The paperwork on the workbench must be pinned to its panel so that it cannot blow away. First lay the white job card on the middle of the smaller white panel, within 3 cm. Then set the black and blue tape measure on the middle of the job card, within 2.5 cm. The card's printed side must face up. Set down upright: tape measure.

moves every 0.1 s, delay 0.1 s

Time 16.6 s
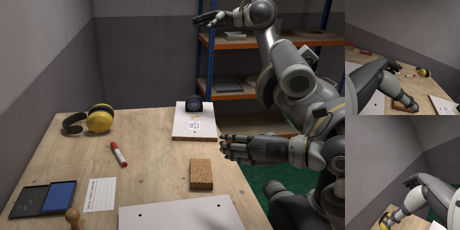C527 R530541506412530463459493591081t513490603i518589604m503590605r489590602l476588586e604551572 L545586386468537587595511530081t513510603i518411604m503411605r489410602l476412586e612645338

hold
R502495500500500501500e508494499 L501495500e508492496
R506486501e522482496 L503486500500500501500e521477492
R508477501500500502500e532469493 L506477500500500502500e528465491
R506475501e531463491 L505475500e527462493
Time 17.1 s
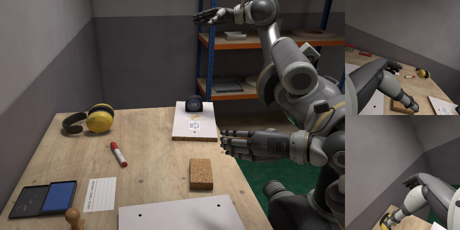C527 R532537506412529463459493591081t513490603i518589604m503590605r489590602l476588586e608548571 L546582386468537587595512530081t513510603i518411604m503411605r489410602l476412586e616640336

R498482500500500499500e524463490 L499482500e523465495
R491493499500500498500e515471490 L494493500500500498500e518474496
R491501499500500498500e506485493 L494502499e511486497
R495504499e501496497
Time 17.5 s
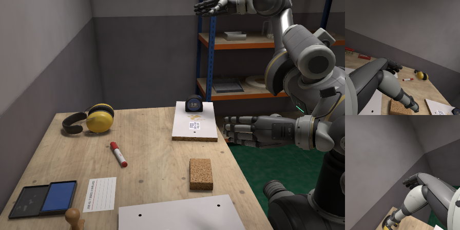C527 R531531506412529463459493591081t513490603i518589604m503590605r489590602l476588586e619533567 L546575386468537587595512529081t513510603i518411604m503411605r489410602l476412586e626626333

L498501500
hold
hold
hold
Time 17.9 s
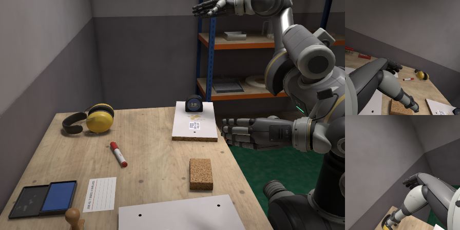C527 R531531506412530463459493591081t513490603i518589604m503590605r489590602l476588586e619532567 L545576386468537587595512530081t513510603i518411604m503411605r489410602l476412586e627625333

Li499500500m500511500r500504501
Li497500500m500533492r500524499l501513505
Li496500500m501548473r501551481l504539502
Li496500500m502540461r502551460l506554481
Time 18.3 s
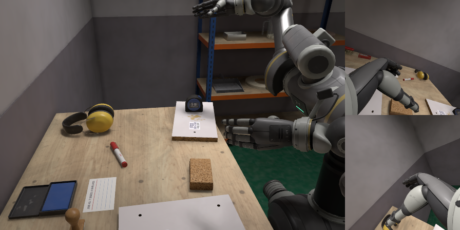C527 R530532506412530463459493591081t513490603i518589604m503590605r489590602l476588586e619532567 L545576386468537587595511530076t513510603i516411604m503433602r489425603l477419589e627625333

Lm502521466r503530456l504541462
Lm501506481r502508470l503517463
hold
Ll500499494
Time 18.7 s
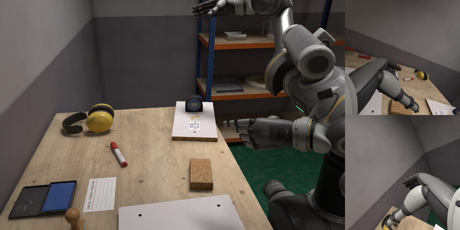C527 R530531506412530463459493591081t513490603i518589604m503590605r489590602l476588586e619532567 L545576386468537587595511530060t513510603i513412604m505463563r492466557l482467552e627625333

Ll500500498
L499500500
L496500499
L492501498e493501501
L488502498499500501500e489503502
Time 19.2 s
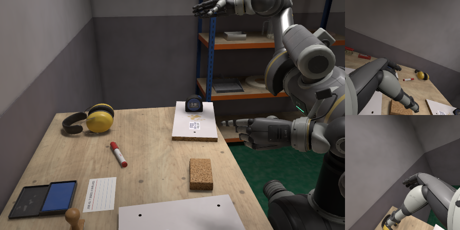C527 R531531506412530463459493591081t513490603i518589604m503590605r489590602l476588586e619532567 L543576386468537587595511530060t513511603i513412604m505464563r492466556l482467550e626624333

R499500500 L485503498e486503502
L481504499499501501500e484503502
L477504499498501501500e480502503
L475504501497501501500e478501504
